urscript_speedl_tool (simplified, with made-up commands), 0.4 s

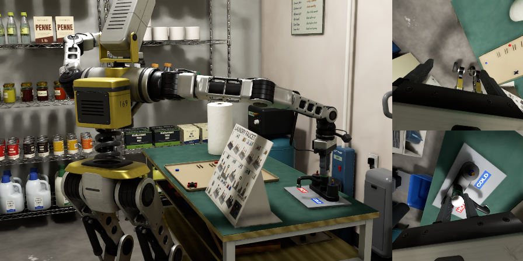R 464 480 1645, 1 100 0, -57 0 -82, 28. L -312 172 2227, 0 100 0, 91 0 -41, 110. Base. Camera 581, 0 19 98, 100 2 0

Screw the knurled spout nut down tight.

right: speedl(in_tool([-0.001, 0.000, 0.005, 0.00, -0.01, 2.07]), a=5)
right: rq_move(255)
left: speedl(in_tool([0.000, 0.000, 0.000, 0.00, 0.00, 0.00]), a=5)
left: rq_move(0)
set_base([0.000, 0.000, 0.000])
